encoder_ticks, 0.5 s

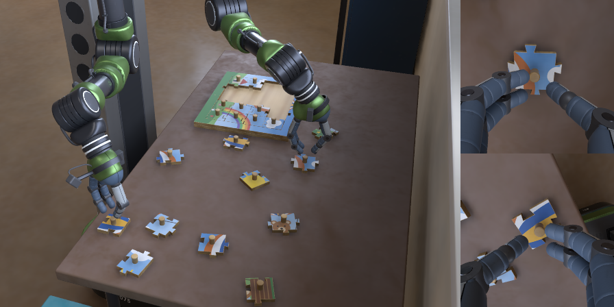R joints 66 -12 114 31 -76 129, 271 -517 58, 0 0 -100, -96 27 0, 18, tips 0 -18 146, 12 17 146, -12 17 147. L joints -38 25 69 -33 -70 -123, 570 -92 58, 0 0 -100, 97 25 0, 18, tips 0 18 146, 12 -17 147, -12 -17 147. Torso joints 660. Base. Camera 928 -1207 852, -38 72 -58, 89 46 0
2803,1911,3347,2402,1181,3511,18,0,-18,146,12,17,146,-12,17,147,1615,2327,2838,1674,1249,653,18,0,18,146,12,-17,147,-12,-17,147,660,0,0,2048

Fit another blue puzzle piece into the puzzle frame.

2803,1911,3346,2402,1181,3511,17,0,-17,146,12,17,146,-12,17,147,1615,2331,2779,1662,1296,685,18,0,18,146,12,-17,147,-12,-17,147,660,0,0,2048
